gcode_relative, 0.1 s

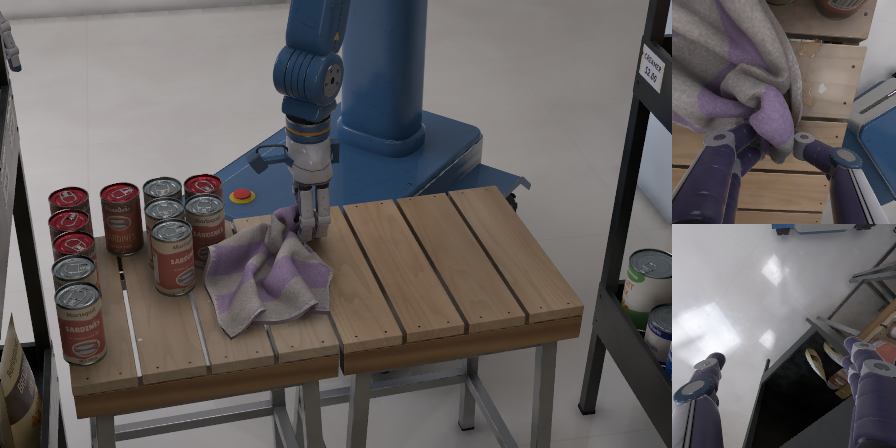R 659 -225 682, 0 0 -100, 0 100 0, 126, tips 0 -75 146, 12 74 147, -12 74 147. L 536 278 505, 1 0 -100, -65 -76 0, 0, tips 0 5 141, 12 -13 146, -12 -8 144. Camera 1600 1037 1358, -70 -47 -54, -56 83 1

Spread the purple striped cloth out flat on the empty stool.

T2 G91 G1 X-5.3 Y18.6 Z2.0 A-0.1 B0.0 C0.0 S0.0
